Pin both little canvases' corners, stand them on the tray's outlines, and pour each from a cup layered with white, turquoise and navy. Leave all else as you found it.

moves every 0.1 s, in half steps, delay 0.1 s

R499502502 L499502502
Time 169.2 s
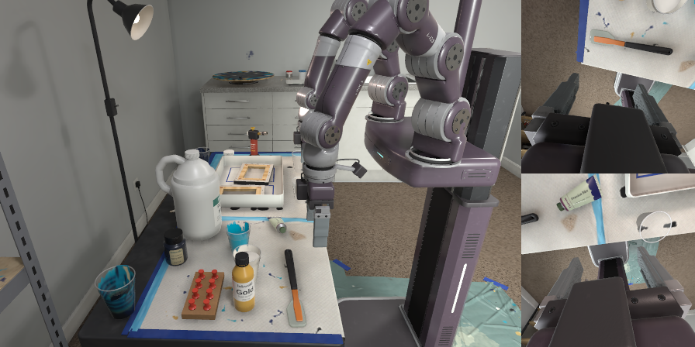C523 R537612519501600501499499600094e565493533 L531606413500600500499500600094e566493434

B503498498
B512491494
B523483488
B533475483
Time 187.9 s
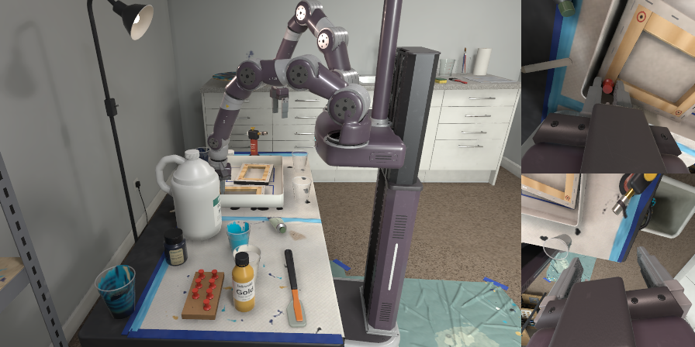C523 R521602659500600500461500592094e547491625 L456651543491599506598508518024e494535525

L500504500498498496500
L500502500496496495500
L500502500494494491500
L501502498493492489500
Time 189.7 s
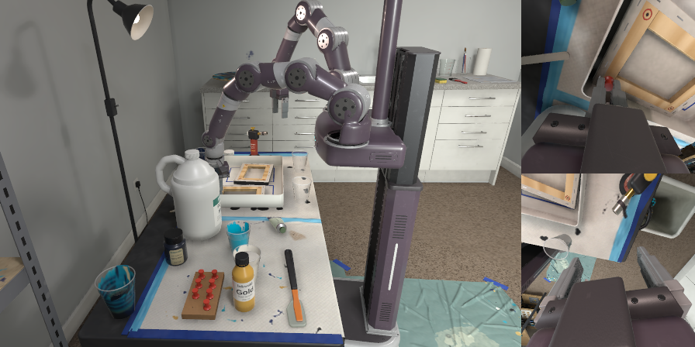C523 R521602659500600500461500592094e547491625 L457651543500600500597500525013e493538526

L499532502
hold
hold
L500514500
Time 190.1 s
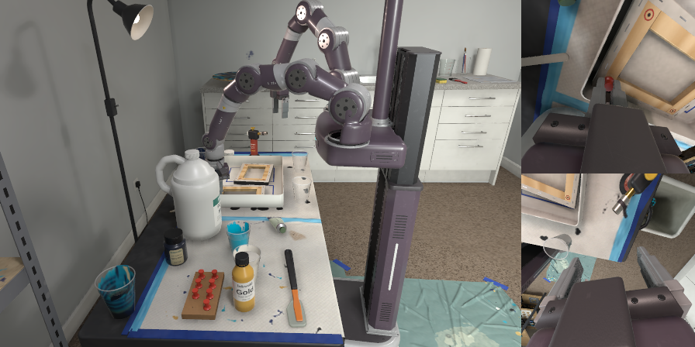C523 R521602659500600500461500592094e547491625 L457652543500600500597500525013e493539526

L500506500
L500504500
hold
hold
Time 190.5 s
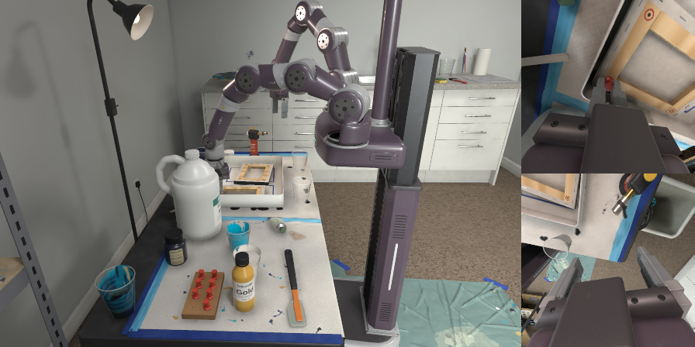C523 R521603659500600500461500592094e547491625 L457652543500600500597500525013e493538526

hold
L501504503498500499512
hold
hold
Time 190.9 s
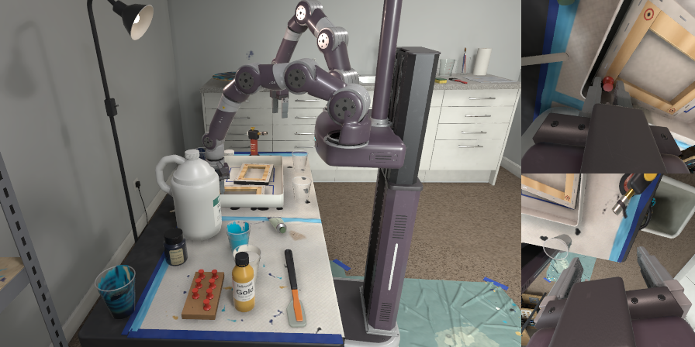C523 R521602659500600500461500592094e547491625 L457652543500600500597500525025e493538526

hold
L497500501
L497486501
L502470501
L516454500
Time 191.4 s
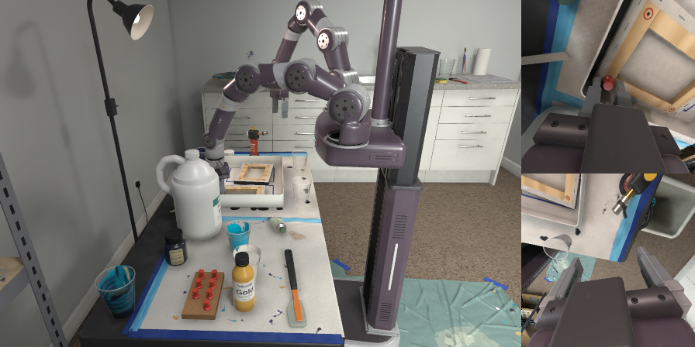C523 R521602659500600500461500592094e547491625 L457650542500600500597500525025e494535526

L534440495500502500500
L557436471501506498500
L571440447501508498500
L580444434498510499500
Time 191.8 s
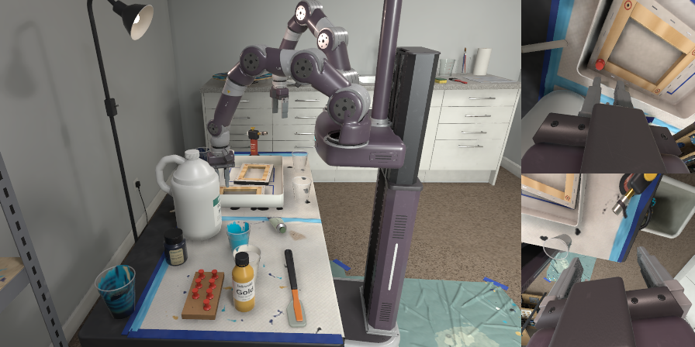C523 R521603659500600500461500592094e547491625 L467636538499600501598501522025e501517522

L582446426498512499500
L580450418499514497500
L573456411498512496500
L555466398497512498500
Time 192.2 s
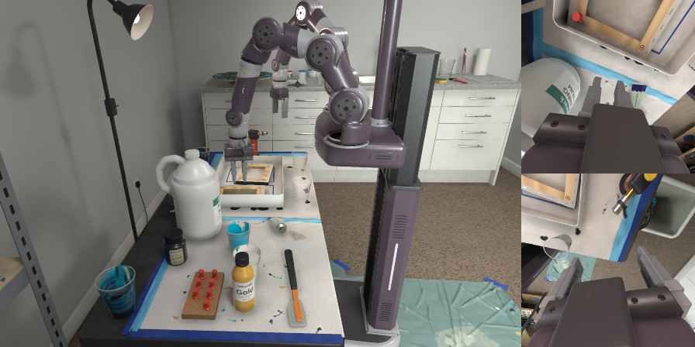C523 R521602659500600500461500592094e547491625 L482625523499600501599501514025e509504514

L534478385497512498500
L513492377498510496500
L494506375498508499500
L477516376498506499500
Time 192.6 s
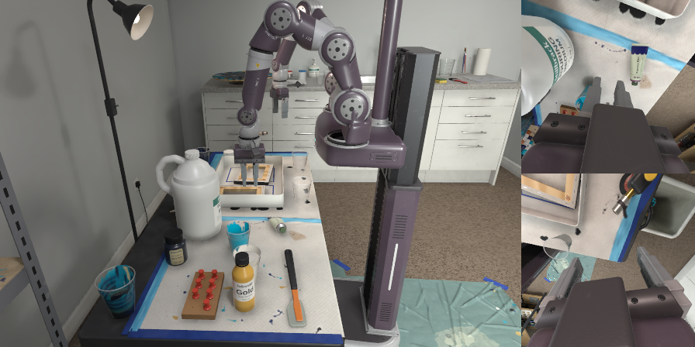C523 R521602659500600500461500592094e547491625 L490619499500600501600500506025e514496497

L463522380497506498500
L455528382496504500500
L449532383496504500500
L447534386
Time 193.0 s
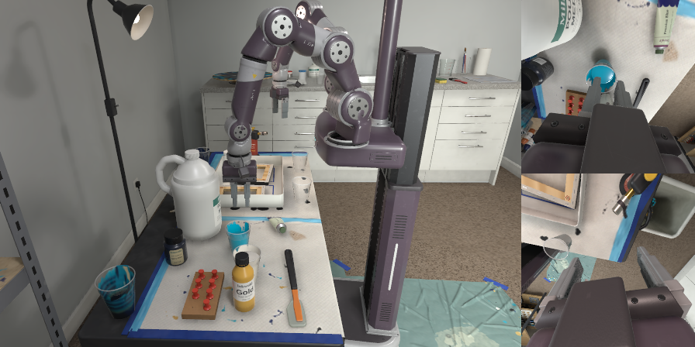C523 R521602659500600500461500592094e547491625 L483623473500600501600500501025e510502480

L447534386497504501500
L447532386
L447532386497504501500
L446534388
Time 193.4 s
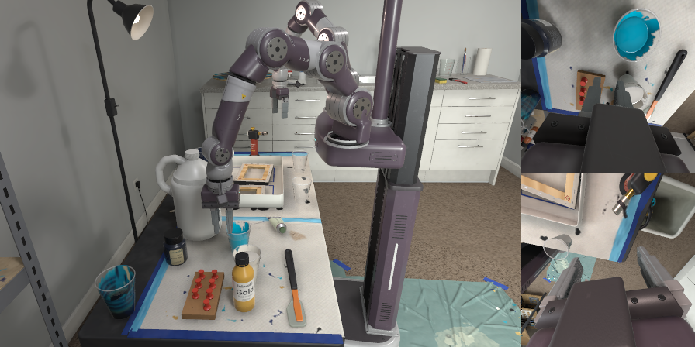C523 R521602659500600500461500592094e547491625 L472630448501600502600499499025e505514465

L448538389496504502500
L452550401
L460560420497502501500
L473556451
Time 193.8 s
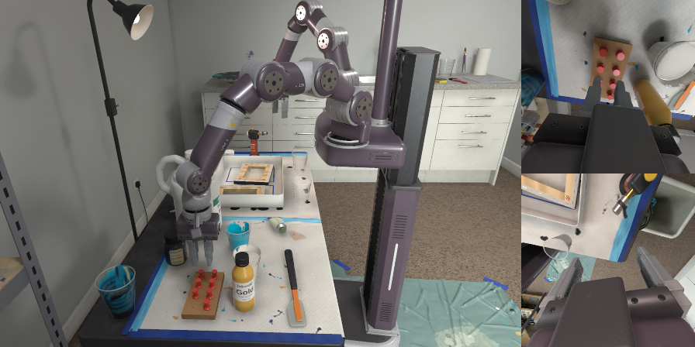C523 R521602659500600500461500592094e547491625 L461638424500600501600500496025e501531452

L486544480
L494526494
hold
hold
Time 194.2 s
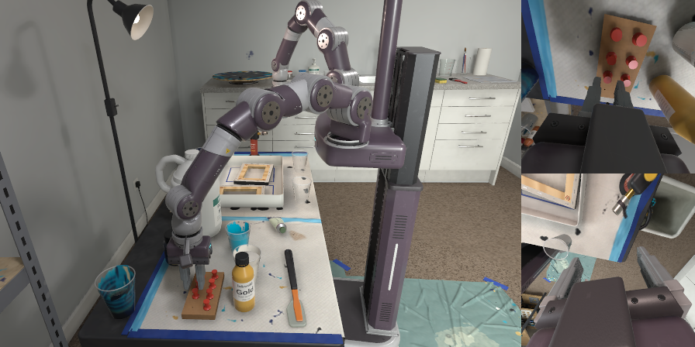C523 R521602659500600500461500592094e547491625 L458647417500600501600500495025e499544448

hold
L499516502
L499530502
L499534502
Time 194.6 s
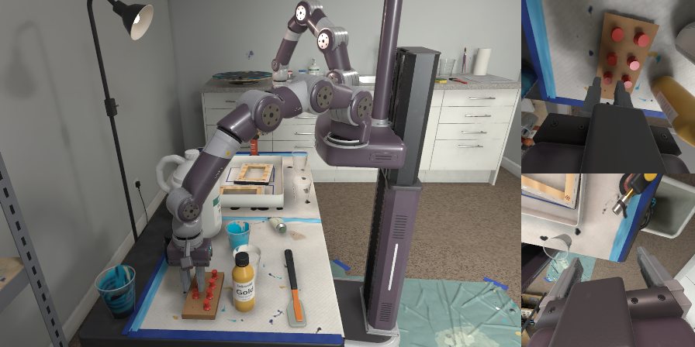C523 R521602659500600500461500592094e547491625 L458650417500600500600500495025e499547448

L499530502
L499520502
hold
hold
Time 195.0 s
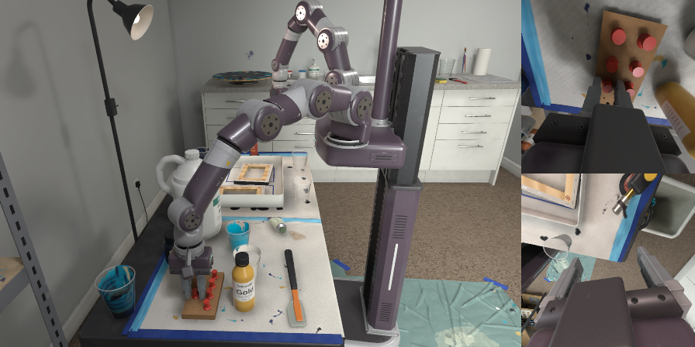C523 R521602659500600500461500592094e547491625 L458655417500600500600500495025e499550448

L499500502499500502475
hold
L499502502
hold
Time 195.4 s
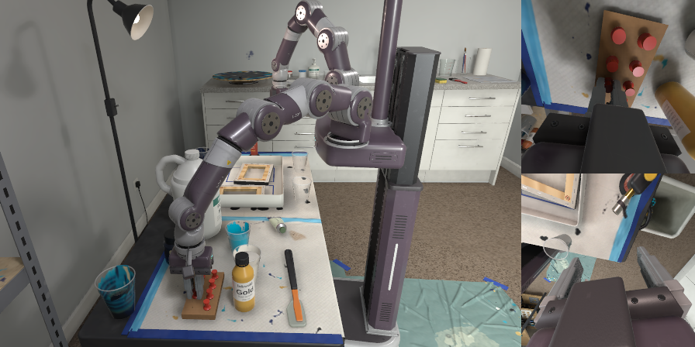C523 R521602659500600500461500592094e547491625 L458654417499600500600501495014e499550448

L499500502
L499486502
L500466504
L509444512
L519428526
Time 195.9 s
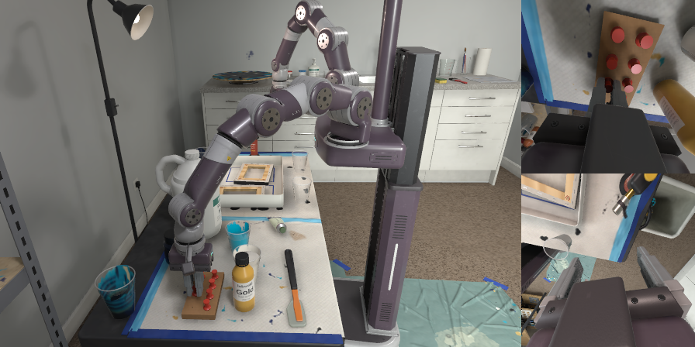C523 R521602659500600500461500592094e547491625 L458651417499600500600501495013e499546448

L529430548
L538442569
L541456583
L543466591
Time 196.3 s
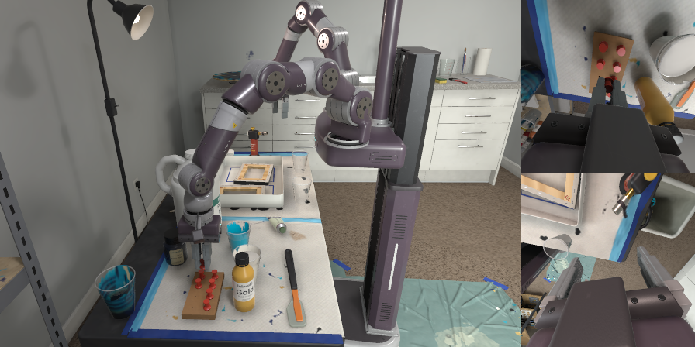C523 R521602659500600500461500592094e547491625 L465634429498600499600502495013e504522456

L543472596
L543474596502500497500
L543476596
L542478598
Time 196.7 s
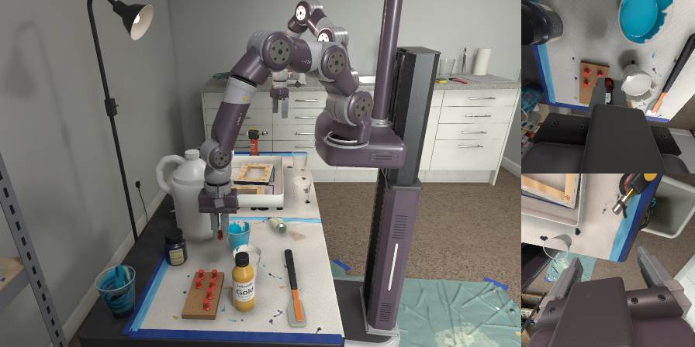C523 R521602659500600500461500592094e547491625 L474628446499600499600501496013e506512465

L541482599
L538486600
L534490602
L533494604
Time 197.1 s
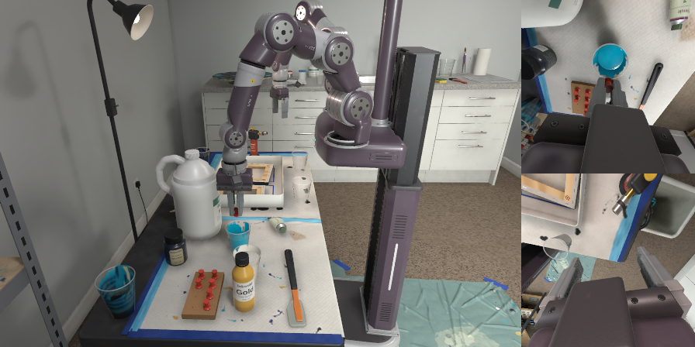C523 R521602659500600500461500592094e547491625 L483623467499600499600501496013e510503478

L529500606
L527506607
L522512607
L519516607503500499500e495506567
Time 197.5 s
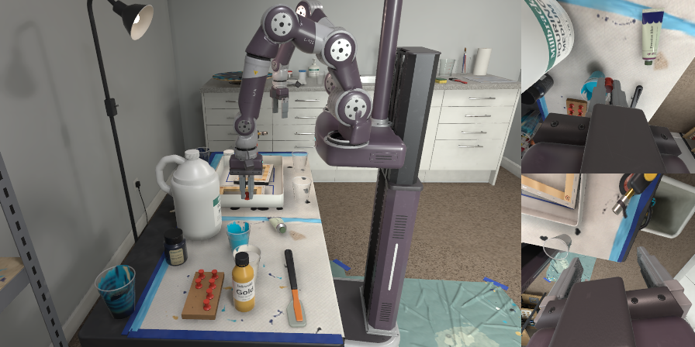C523 R521602659500600500461500592094e547491625 L490623492500600498600500496013e512500496

L515522607e493510570
L512526608e496518572
L512528608e502522574
L512530608e501524575
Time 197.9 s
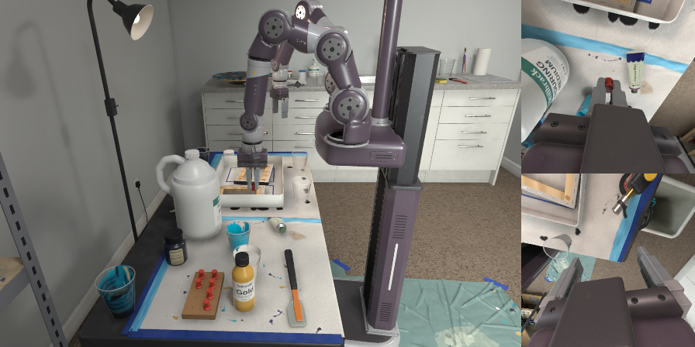C523 R521603659500600500461500592094e547491625 L493626512500600499600500496013e511502508

L510534607
L511540602
L507556589503500499500
L503570572
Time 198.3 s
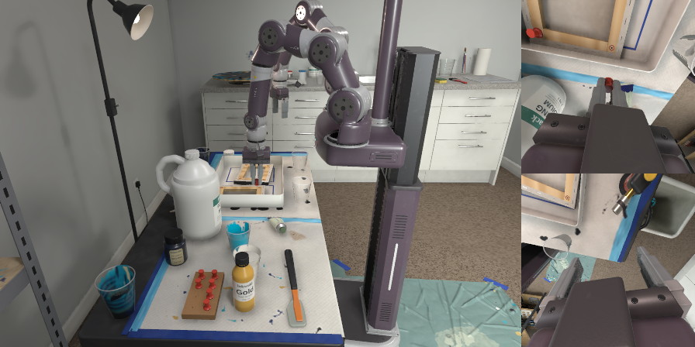C523 R521602659500600500461500592094e547491625 L496635536500600498600500496013e511512529

L501564545
L498548522
L498526511
L500510504
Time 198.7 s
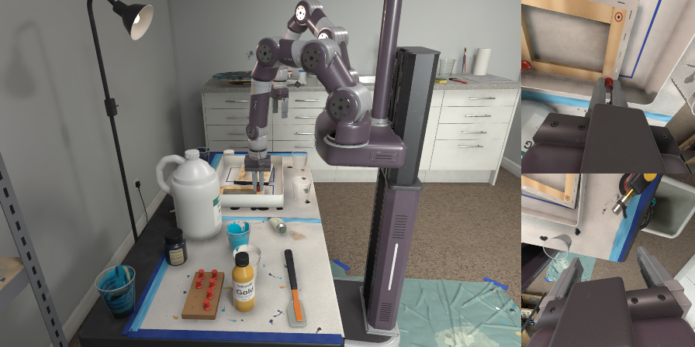C523 R521602659500600500461500592094e547491625 L496646544500600499600500496013e509522535

hold
hold
L497506498
L496508495
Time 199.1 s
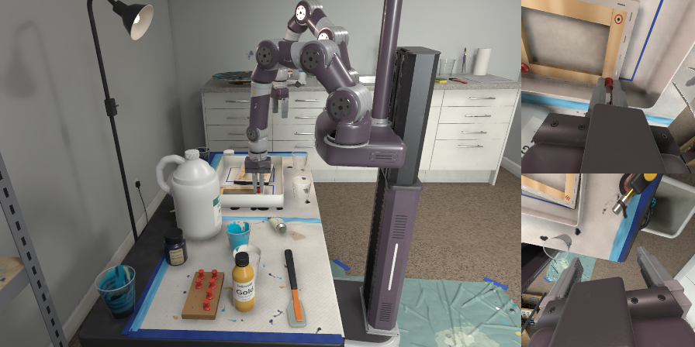C523 R521602659500600500461500592094e547491625 L496646544500600500600500496013e509522535

L495512490
L494516487
L495516490
L497512493
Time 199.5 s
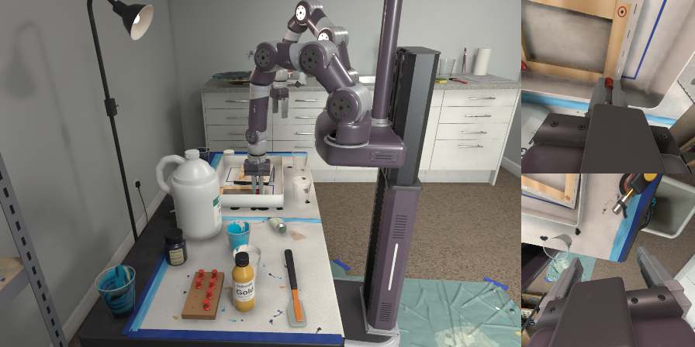C523 R521602659500600500461500592094e547491625 L495649541500600500600500496013e507524533

hold
hold
hold
L501504503
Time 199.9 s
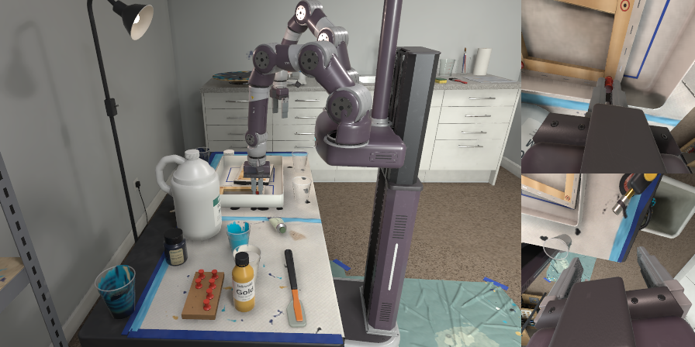C523 R521602659500600500461500592094e547491625 L495650541500600500600500496013e507524533

L501506503
L501508503
hold
L499508502
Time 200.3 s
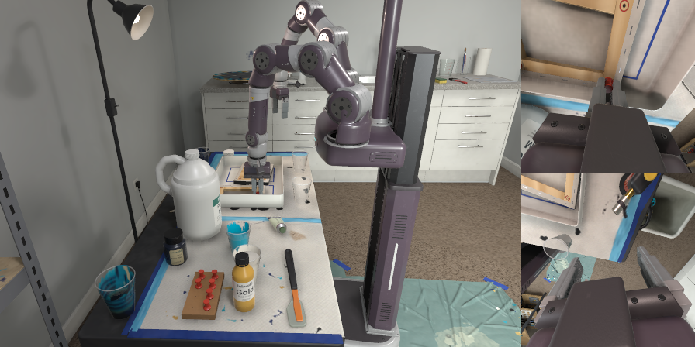C523 R521602659500600500461500592094e547491625 L496650541500600500600500496013e507525533

L499510502
L499512502
L499514502
L499520502
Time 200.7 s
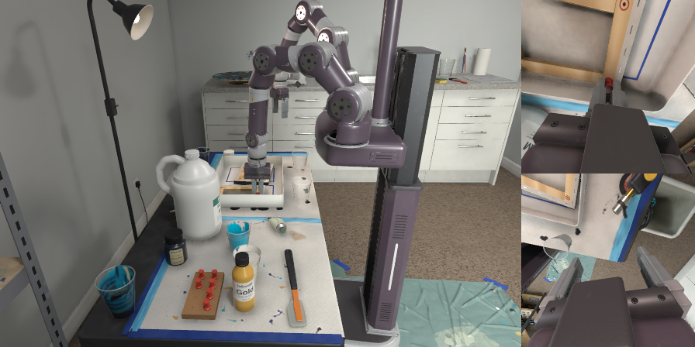C523 R521602659500600500461500592094e547491625 L496651541500600500600500496013e507526533

L499528502
L499530502
L499528502
hold
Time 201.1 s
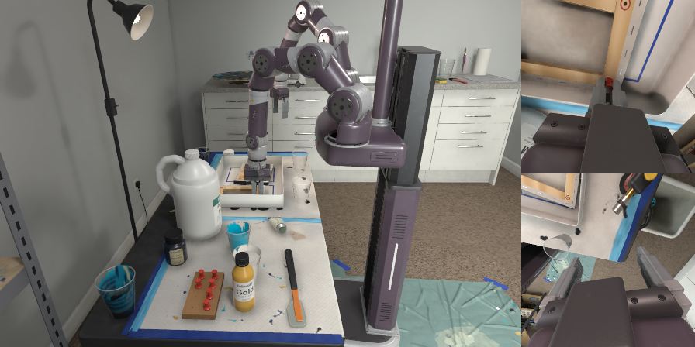C523 R521602659500600500461500592094e547491625 L495653541499600500600501496013e506527534

hold
L499518502
L499510502
L500508500
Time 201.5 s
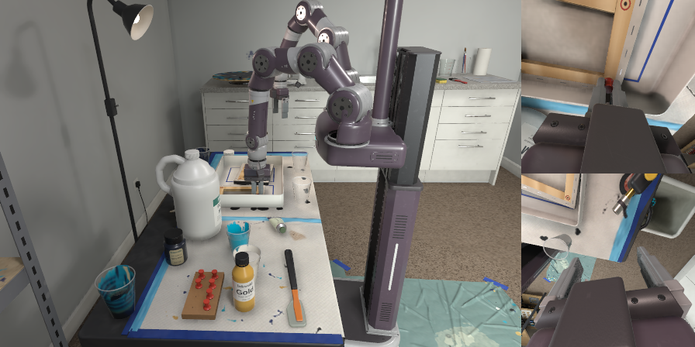C523 R521603659500600500461500592094e547491625 L495653541499600500600500496013e506527534

hold
hold
hold
L499502502500500500500
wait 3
L498504503500500500512
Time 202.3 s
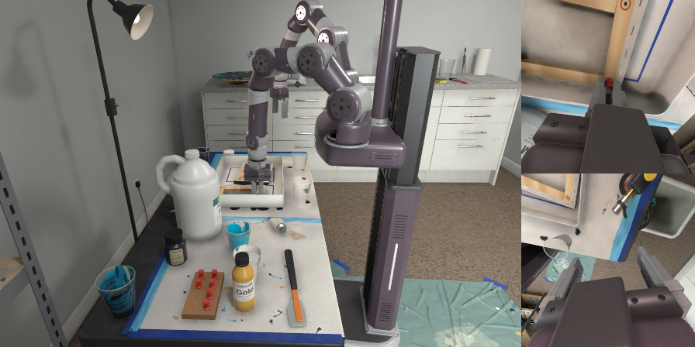C523 R521602659500600500461500592094e547491625 L495653541499600500600501496013e506527534

hold
hold
L499502502
hold
L499490502
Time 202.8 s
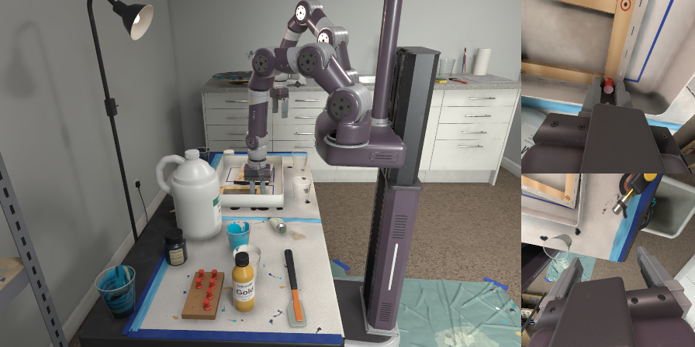C523 R521602659500600500461500592094e547491625 L495653541499600500600501496025e506527534

L500476500498500499500
L501452498498498499500
L504430493500494500500
L501424459500480500500
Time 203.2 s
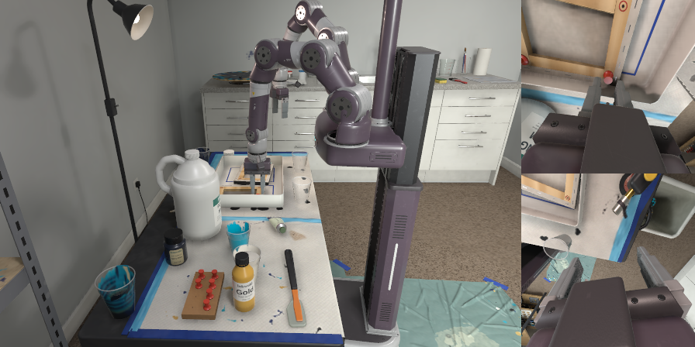C523 R521602659500600500461500592094e547491625 L496644540499600500600501497025e508521532

L498432417499464497500
L495440392499452497500
L493448384498448499500
L491456380498448499500
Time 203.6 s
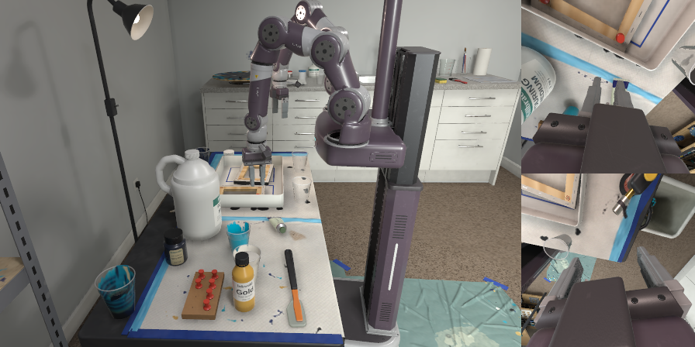C523 R521602659500600500461500592094e547491625 L495627519500600501595500530025e512503513

L483466378498448499500
L473480374498448499500
L463492372497448498500
L455504373497450498500
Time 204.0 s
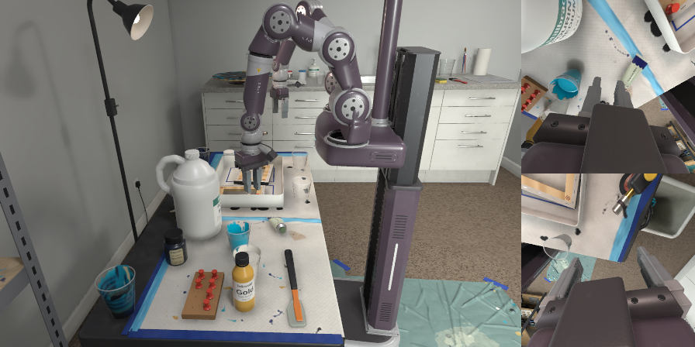C523 R521602659500600500461500592094e547491625 L491622495500600501580499561025e513498497

L450514374496450500500
L445522378496452500500
L441528381497454501500
L440534382497456501500
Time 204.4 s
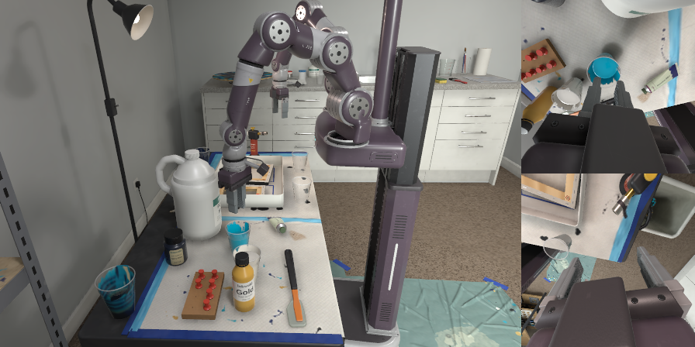C523 R521602659500600500461500592094e547491625 L479626465500600501549499587025e507506475

L439536384497456501500
L436538385497456501500
L437540387497458501500
L444554399497464501500
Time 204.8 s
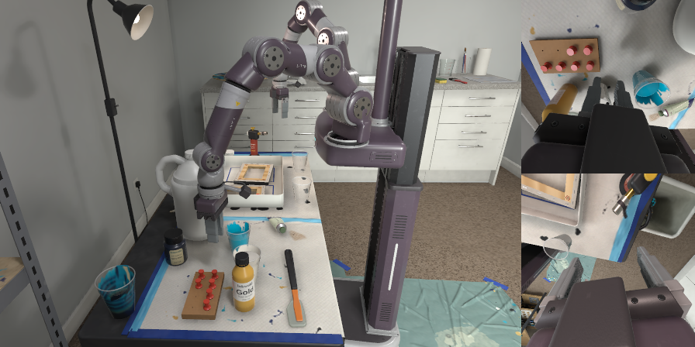C523 R521602659500600500461500592094e547491625 L465634440501600501518499598025e501521461

L454568414497474501500
L470564442497484501500
L484550469
L491528488
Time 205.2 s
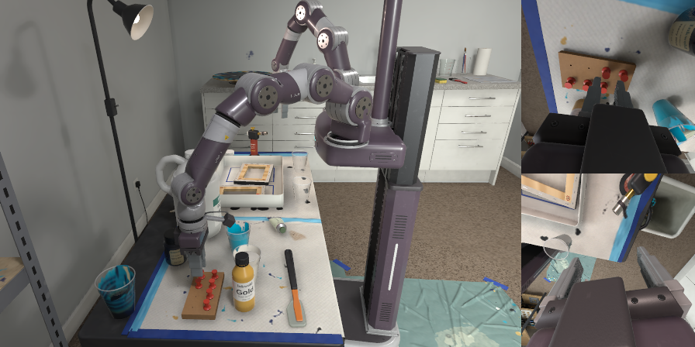C523 R521602659500600500461500592094e547491625 L459646427501600501505499600025e498539453

hold
L497504501
hold
L499504502
